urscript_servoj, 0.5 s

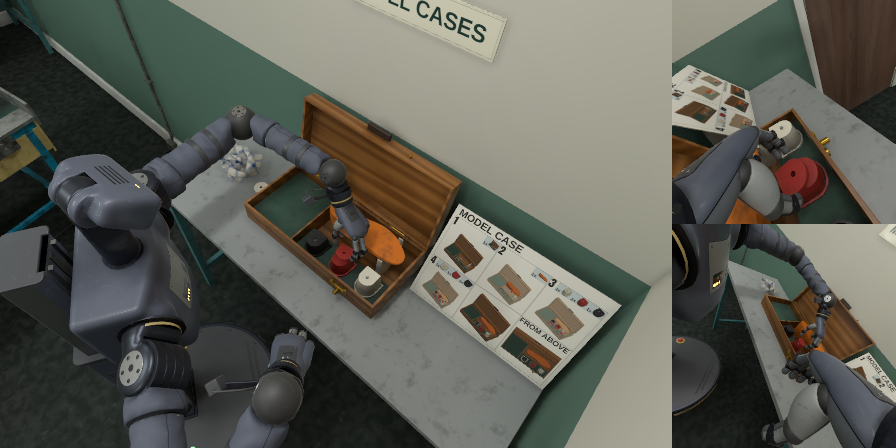R joints 121 91 -85 129 130 -84 -24, 310 -280 271, 0 0 -100, 34 94 0, 76, tips 15 1 125, 21 92 126, 4 93 126, -12 93 122, -27 92 108. L joints 94 36 -96 91 111 -51 -11, 543 47 114, -18 -9 -98, -46 89 0, 58, tips 15 -11 124, 24 -83 125, 6 -83 125, -10 -40 66, -22 -39 59. Torso joints 606. Base. Camera 321 -561 1122, 18 56 -81, 95 -30 0
servoj([2.1150, 1.5960, -1.4860, 2.2459, 2.2677, -1.4691, -0.4124]) # right
rq_move(53) # right
set_thumb([0.015, 0.001, 0.125]) # right
set_index([0.021, 0.092, 0.126]) # right
set_middle([0.004, 0.093, 0.126]) # right
set_ring([-0.012, 0.093, 0.122]) # right
set_little([-0.027, 0.092, 0.108]) # right
servoj([1.6355, 0.6341, -1.6761, 1.5922, 1.9357, -0.8953, -0.1945]) # left
rq_move(102) # left
set_thumb([0.015, -0.011, 0.124]) # left
set_index([0.024, -0.083, 0.125]) # left
set_middle([0.006, -0.083, 0.125]) # left
set_ring([-0.010, -0.040, 0.066]) # left
set_little([-0.022, -0.039, 0.059]) # left
set_torso([0.606])
set_base([0.000, 0.000, 0.0000])

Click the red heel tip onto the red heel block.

servoj([2.1159, 1.5949, -1.4851, 2.2448, 2.2685, -1.4702, -0.4117]) # right
set_middle([0.004, 0.092, 0.126]) # right
set_little([-0.027, 0.094, 0.108]) # right
servoj([1.6675, 0.6464, -1.7658, 1.6601, 1.8237, -0.7922, 0.0531]) # left
set_little([-0.021, -0.040, 0.059]) # left
set_base([0.000, 0.000, -0.0004])
